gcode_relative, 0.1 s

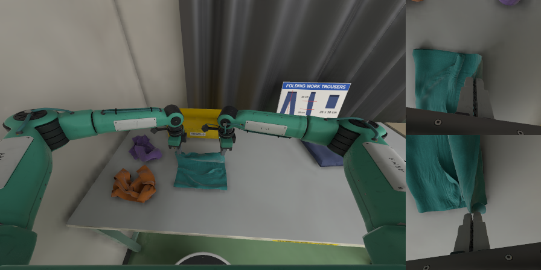R 581 -99 117, 0 0 -100, 100 2 0, 2. L 590 117 116, -1 0 -100, 99 -11 -1, 3. Base. Head 0 42. Camera 140 0 633, 74 0 -67, 0 -100 0

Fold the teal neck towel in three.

T1 G91 G1 X-6.8 Y-0.3 Z-2.1 A0.0 B0.0 C2.4 S4.7
T2 G91 G1 X-5.8 Y-0.2 Z-1.9 A0.0 B-0.2 C-1.9 S4.5
